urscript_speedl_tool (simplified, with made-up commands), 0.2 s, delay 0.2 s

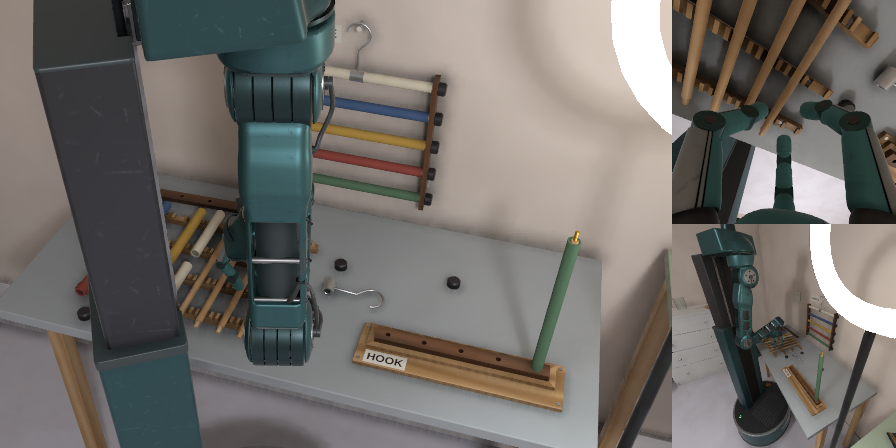R -126 963 965, 0 100 0, 96 0 -27, 41, tips 0 -29 153, 25 14 153, -25 14 152. Base. Camera 1759, 1 64 76, 100 -2 0

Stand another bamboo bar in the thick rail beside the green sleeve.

speedl(in_tool([0.007, 0.000, 0.067, 0.00, 0.00, 0.00]), a=5)
rq_move(203)
set_thumb([0.000, -0.001, -0.005])
set_index([-0.004, -0.005, -0.010])
set_middle([0.004, 0.003, -0.005])
set_base([0.000, 0.000, 0.00])
